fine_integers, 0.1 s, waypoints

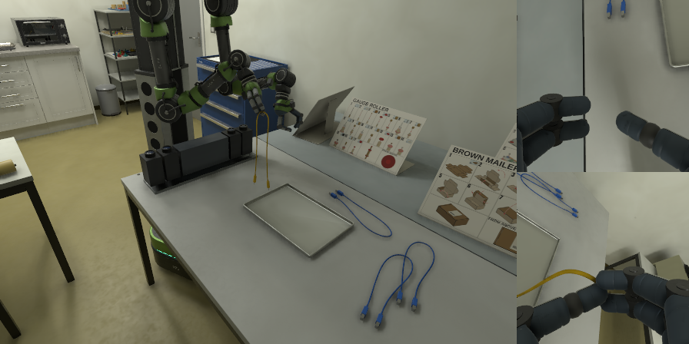R 492 -201 1106, 61 -68 -41, -14 -60 79, 0, tips 0 -5 127, 12 3 129, -12 4 130. L 528 97 937, 53 -1 -85, -51 -80 -31, 22, tips 0 20 129, 12 -19 131, -12 -18 131. Base. Camera 918 -1148 1479, -35 78 -51, 90 43 3
49175,-20051,110550,20721,2091,7951,0,0,-499,12737,1151,333,12941,-1152,407,12985,52831,9726,93739,-27276,9017,-7886,2156,0,2001,12936,1152,-1881,13095,-1152,-1850,13070,0,0,0

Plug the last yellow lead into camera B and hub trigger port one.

44997,-15256,110494,18752,5496,8200,0,0,220,12249,1151,-187,12556,-1151,-220,12548,50503,10070,89253,-30552,3686,-3067,2176,0,2026,13019,1151,-1907,13107,-1152,-1842,13090,62,-3,4
